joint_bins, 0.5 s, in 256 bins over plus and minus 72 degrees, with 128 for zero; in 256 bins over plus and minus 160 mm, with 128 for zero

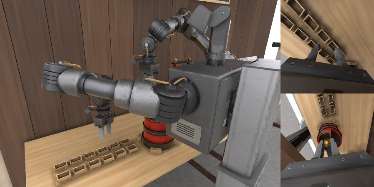R joints 133 -3 -94 109 -68 38 -51, 357 38 358, 0 0 -100, 98 -19 0, 21. L joints 101 35 -113 116 -71 1 14, 466 245 113, 0 0 -100, 41 -91 0, 50. Torso joints 675. Base. Camera -227 657 631, 68 -65 -35, -69 -72 0

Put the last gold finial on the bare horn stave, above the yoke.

128 128 128 128 128 128 128 80 128 128 128 128 128 128 128 116 128 128 128 128
